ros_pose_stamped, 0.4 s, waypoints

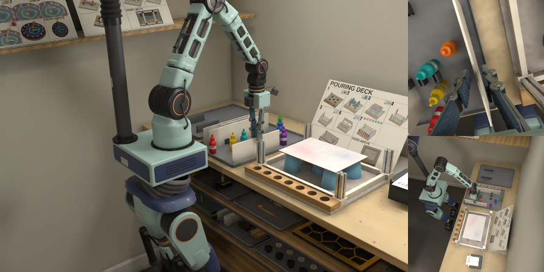R 457 41 963, 1 0 -100, -2 -100 0, 23. Base. Camera -726 -1227 1647, 55 75 -37, 80 -60 -4
pose: {position: {x: 0.4571, y: 0.0411, z: 0.9631}, orientation: {x: -1.000, y: 0.009, z: -0.003, w: 0.001}}
gripper: {position: 0.0228}
base: {forward: 0.0000, left: 0.0000, turn_left: 0.000}

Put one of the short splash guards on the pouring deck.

pose: {position: {x: 0.4565, y: 0.0410, z: 0.9434}, orientation: {x: -1.000, y: 0.009, z: -0.004, w: 0.001}}
gripper: {position: 0.0176}
base: {forward: 0.0001, left: 0.0000, turn_left: 0.000}
